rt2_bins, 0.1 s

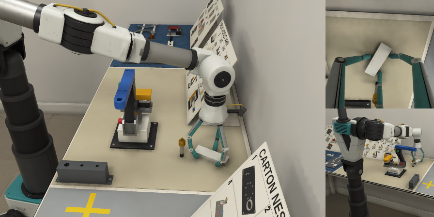R 738 -106 13, 0 0 -100, -33 -94 0, 66, tips 0 -39 199, 34 20 200, -34 20 200. Base. Camera 764 -874 686, -19 82 -55, 98 22 -1

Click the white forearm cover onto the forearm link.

0 128 128 128 128 128 128 166 128 132 128 128 128 128 128 128 128 128 128 128
